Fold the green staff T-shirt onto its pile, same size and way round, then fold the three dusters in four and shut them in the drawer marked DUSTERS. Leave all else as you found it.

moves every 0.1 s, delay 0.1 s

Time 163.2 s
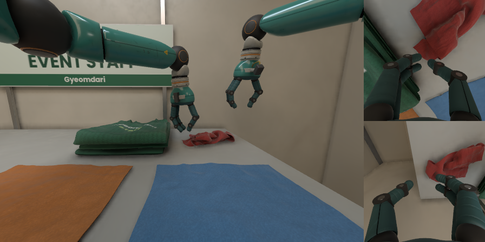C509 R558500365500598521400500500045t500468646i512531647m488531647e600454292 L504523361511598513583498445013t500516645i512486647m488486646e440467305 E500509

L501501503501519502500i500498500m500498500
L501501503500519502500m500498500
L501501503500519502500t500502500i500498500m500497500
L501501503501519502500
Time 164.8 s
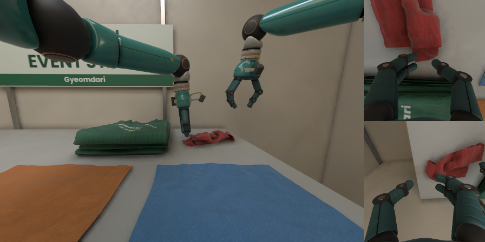C509 R558500365500598521400500500045t500468646i512531647m488531647e600454292 L505528363510599505501505400029t500524645i512478647m488478647e448470305 E500509

L500514500
L500512500
L500511500
L500509500
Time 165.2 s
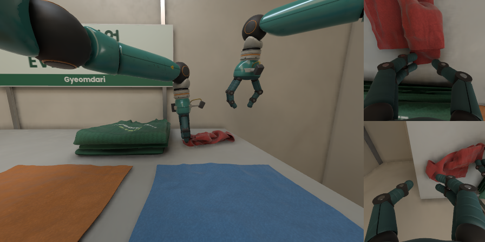C509 R558500365500598521400500500045t500468646i512531647m488531647e600454292 L505533363510599505501505400029t500524645i512478647m488478647e448473305 E500509

L500506500
hold
L500501500
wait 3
Li500501500m500501500
L500501500t500495499i500505499m500505499
Lt500486495i500512496m500511496
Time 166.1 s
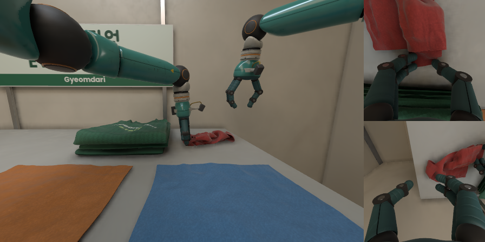C509 R558500365500598521400500500045t500468646i512531647m488531647e600454292 L505535363510599505501505400028t500523645i512478647m488478647e448474305 E500509

Lt500478491i500518493m500517493
L500501501i500515495m500515495
Lt500491497m500509498
L500500500t500499501i500503500m500503500
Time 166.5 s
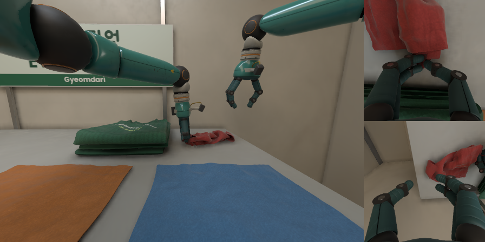C509 R558500365500598521400500500045t500468646i512531647m488531647e600454292 L505535363510599505501505400000t500505638i512493642m488492642e449474305 E500509

Lt500500502i500502501m500502501
Lt500501502i500501501m500501501
Lt500500501i500502500m500502500
Lt500499501i500503500m500502500
Lt500497500i500504499m500503499
Lt500496499i500505498m500504499
Lt500493498i500507497m500506498
Lt500491496i500509496m500508497
Lt500489495i500511496m500510496
L500501500t500484491i500515493m500514494
